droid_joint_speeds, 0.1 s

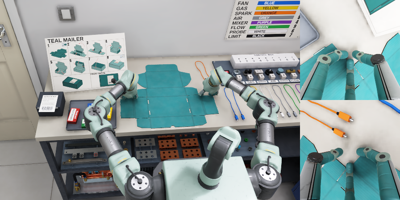R joints 87 28 -87 66 -133 83 16, 721 -215 840, 43 0 -90, -90 -1 -43, 36, tips 0 -26 147, 23 12 146, -23 12 146. L joints 88 30 -90 68 -131 82 18, 715 224 838, 43 0 -90, 90 0 43, 12, tips 0 14 146, 11 -7 147, -13 -6 147. Torso joints 246. Base. Camera -388 264 1977, 68 -10 -73, -10 -99 4

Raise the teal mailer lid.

[0.00, 0.27, -0.04, 0.65, -0.15, 0.13, 0.34, 0.73, 0.000, 0.000, 0.000, 0.000, 0.000, 0.000, 0.000, 0.000, 0.000, 0.02, 0.26, -0.04, 0.64, -0.16, 0.13, 0.34, 0.88, 0.000, 0.000, 0.000, 0.000, 0.000, 0.000, 0.000, 0.000, 0.000, 0.000, 0.000, 0.000, 0.00]
